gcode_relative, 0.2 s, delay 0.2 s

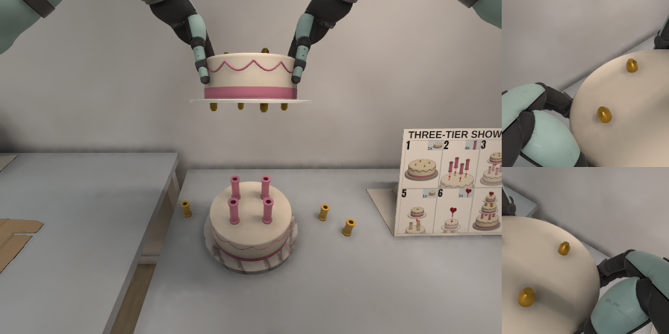R 569 -59 451, -39 34 -85, 91 -1 -42, 75, tips 9 -5 105, 17 88 105, 3 79 105. L 570 59 450, -39 -35 -85, -91 0 42, 80, tips 8 6 104, 16 -89 104, 4 -83 106. Base. Head 0 25. Camera 212 0 565, 78 0 -63, 0 -100 0

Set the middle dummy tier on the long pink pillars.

T1 G91 G1 X9.1 Y0.3 Z-24.4 A0.0 B-2.7 C3.3 S61.0
T2 G91 G1 X3.1 Y0.2 Z-24.8 A-0.1 B-2.4 C3.2 S64.4
